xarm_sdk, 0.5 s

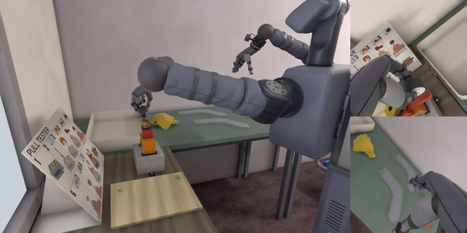R 500 -169 366, 0 0 -100, 100 0 0, 96, tips 15 -12 123, 21 106 124, 4 106 125, -13 107 122, -28 104 102. L 556 405 235, 9 -1 -100, -39 -92 -2, 15, tips 14 -28 124, 24 -58 125, 6 -58 125, -10 -43 56, -22 -42 51. Base. Camera -293 768 505, 80 -51 -32, -54 -84 -1
right.set_servo_cartesian([500.0, -169.0, 365.6, -180.0, 0.0, 89.9])
right.set_gripper_position(850)
right.move_thumb(14.9, -12.0, 123.1)
right.move_index(21.1, 105.6, 124.2)
right.move_middle(3.9, 106.3, 125.3)
right.move_ring(-12.5, 106.7, 121.6)
right.move_little(-28.1, 104.4, 102.2)
left.set_servo_cartesian([556.1, 405.3, 235.5, -178.7, -5.1, -22.9])
left.set_gripper_position(131)
left.move_thumb(13.9, -28.4, 124.1)
left.move_index(23.9, -58.3, 124.7)
left.move_middle(5.8, -58.3, 125.2)
left.move_ring(-9.8, -43.1, 56.1)
left.move_little(-21.7, -42.0, 50.6)
base.move(0.0, 0.0, 0.0)

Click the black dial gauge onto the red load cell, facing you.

right.set_servo_cartesian([500.0, -169.1, 365.6, -180.0, 0.0, 89.9])
left.set_servo_cartesian([556.1, 405.5, 231.9, -178.7, -5.1, -22.9])
left.set_gripper_position(1)
left.move_thumb(16.8, -64.1, 108.3)
left.move_index(21.3, -45.0, 119.6)
left.move_middle(5.1, -38.7, 114.2)
left.move_ring(-10.0, -42.9, 55.9)
left.move_little(-21.2, -41.6, 50.9)
